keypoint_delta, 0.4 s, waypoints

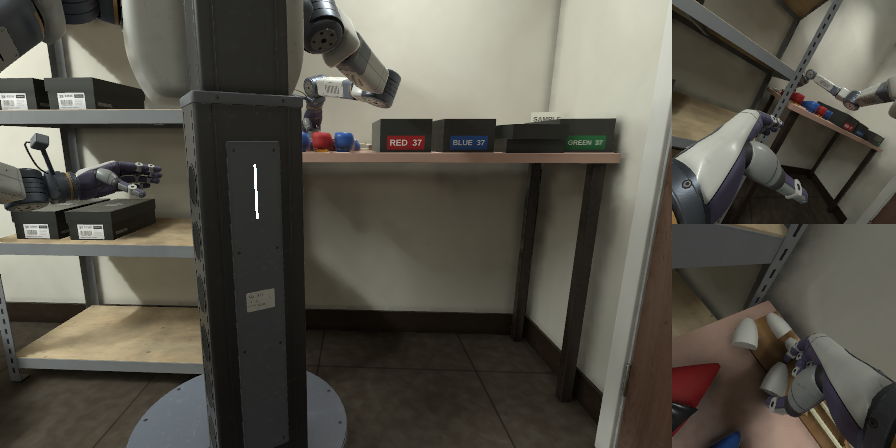R -106 12 1504, 2 100 -5, -26 5 96, 40, tips 15 9 124, 15 85 126, 6 43 74, -10 40 66, -21 39 60. L -425 90 867, 95 23 19, 10 34 -94, 96, tips 15 12 123, 21 -106 124, 4 -106 125, -13 -107 122, -28 -104 102. Base. Camera 854, 0 21 98, 100 0 0

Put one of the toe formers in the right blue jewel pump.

R500501500498500509503499491t500507500i500493500m500500500r500500500l500500500 L500500500 B500500500
